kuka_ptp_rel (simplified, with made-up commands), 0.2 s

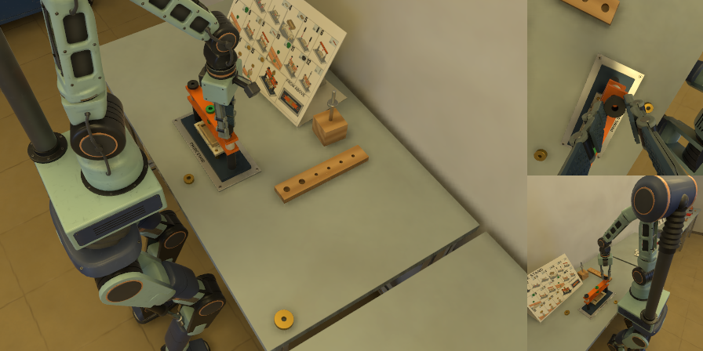R joints 19 0 18 140 0 40 -130, 314 -1 183, -1 0 -100, -77 -64 0, 29. Torso joints 375. Base. Camera -43 -794 1168, 29 51 -81, 86 -51 -1

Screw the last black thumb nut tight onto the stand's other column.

PTP_REL {A1 0.10, A2 0.83, A3 -0.16, A4 0.01, A5 -0.41, A6 -0.79, A7 0.05}
GRIP(19.6)
